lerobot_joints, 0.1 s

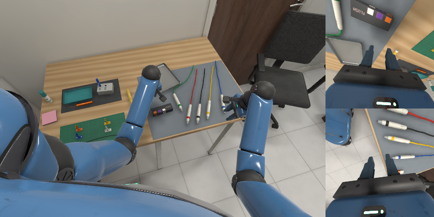R joints -3 22 92 13 -108 71, 573 -145 143, 8 22 -97, 89 43 17, 34. L joints 1 17 93 -9 -99 46, 576 255 110, 19 15 -97, -75 67 -4, 35. Torso joints 786. Camera 95 22 835, 50 17 -85, 32 -95 0
{"right_j1.pos": -2.6, "right_j2.pos": 22.0, "right_j3.pos": 91.9, "right_j4.pos": 13.3, "right_j5.pos": -108.1, "right_j6.pos": 70.7, "right_grip.pos": 36, "left_j1.pos": 0.6, "left_j2.pos": 17.4, "left_j3.pos": 92.6, "left_j4.pos": -8.9, "left_j5.pos": -99.0, "left_j6.pos": 45.6, "left_grip.pos": 38, "t1.pos": 785.6}

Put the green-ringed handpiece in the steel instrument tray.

{"right_j1.pos": -2.5, "right_j2.pos": 22.7, "right_j3.pos": 90.4, "right_j4.pos": 18.0, "right_j5.pos": -105.2, "right_j6.pos": 62.4, "right_grip.pos": 36, "left_j1.pos": -3.4, "left_j2.pos": 16.1, "left_j3.pos": 94.1, "left_j4.pos": -12.9, "left_j5.pos": -95.5, "left_j6.pos": 23.0, "left_grip.pos": 38, "t1.pos": 785.5}
